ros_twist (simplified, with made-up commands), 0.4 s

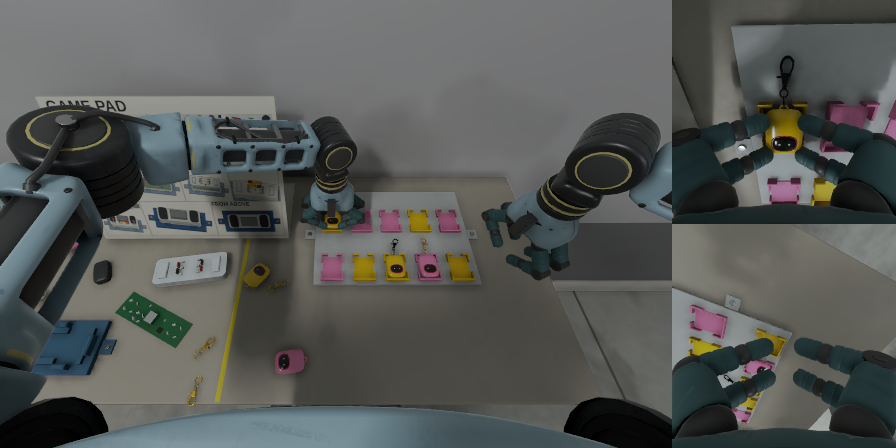R 360 -297 882, 0 0 -100, -92 -39 0, 17, tips 19 -17 109, 19 17 109, -19 17 109, -19 -16 109. L 482 6 788, 0 0 -100, -2 -100 0, 22, tips 19 19 108, 19 -20 108, -19 -18 108, -19 19 108. Base. Head 0 56. Camera 124 -2 1319, 56 0 -83, 0 -100 0

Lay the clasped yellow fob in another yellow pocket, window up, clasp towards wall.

right_twist: {linear: {x: 0.000, y: 0.000, z: 0.000}, angular: {x: 0.00, y: 0.00, z: -0.37}}
right_gripper: {position: 0.017}
right_thumb: {thumb_x: 0.000, thumb_y: 0.000, thumb_z: 0.000}
right_index: {index_x: 0.000, index_y: 0.000, index_z: 0.000}
right_middle: {middle_x: 0.000, middle_y: 0.000, middle_z: 0.000}
right_ring: {ring_x: 0.000, ring_y: 0.000, ring_z: 0.000}
left_twist: {linear: {x: 0.000, y: 0.000, z: 0.003}, angular: {x: 0.00, y: 0.00, z: 0.00}}
left_gripper: {position: 0.019}
left_thumb: {thumb_x: 0.000, thumb_y: 0.022, thumb_z: 0.011}
left_index: {index_x: 0.000, index_y: -0.035, index_z: 0.024}
left_middle: {middle_x: 0.000, middle_y: -0.032, middle_z: 0.022}
left_ring: {ring_x: 0.000, ring_y: 0.030, ring_z: 0.019}
cmd_vel: {linear: {x: 0.000, y: 0.000}, angular: {z: 0.000}}
head: {pan: 0.00, tilt: 0.00}
